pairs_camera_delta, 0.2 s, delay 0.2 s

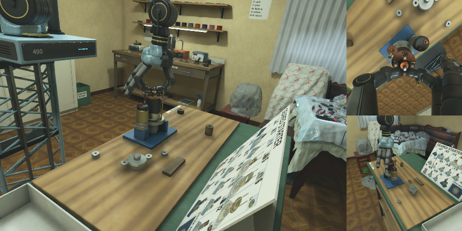R -79 -90 814, -17 92 36, -94 -4 -32, 6, tips 0 -16 156, 30 99 175, 0 13 160, -30 99 175. Base. Camera 426, 10 -92 -38

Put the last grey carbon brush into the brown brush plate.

position x=+0 y=+1 z=+1 rotation rx=+0.0 ry=+0.0 rz=+0.1 grip=+11 thumb thumb_x=+0 thumb_y=-7 thumb_z=+1 index index_x=+0 index_y=+0 index_z=+0 middle middle_x=+0 middle_y=+4 middle_z=-1 ring ring_x=+0 ring_y=+0 ring_z=+0 | base forward=+0 left=+0 turn_left=+0.0
